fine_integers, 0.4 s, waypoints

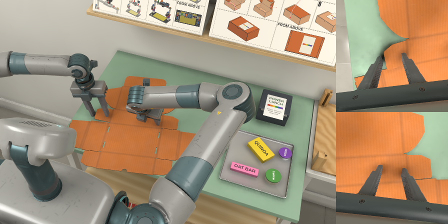R 594 -36 18, 38 0 -92, 1 -100 0, 50. L 555 174 21, 3 -15 -99, 21 -97 15, 50. Base. Camera -221 -387 1157, 60 20 -78, 34 -94 1
59436,-3567,1823,-30809,-98,-6107,4995,55514,17350,2083,29707,3170,249,5020,0,0,0

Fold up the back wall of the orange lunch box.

59407,-3582,859,-30838,-102,-5965,5020,55872,16179,2994,27458,2820,359,5020,-7,16,15
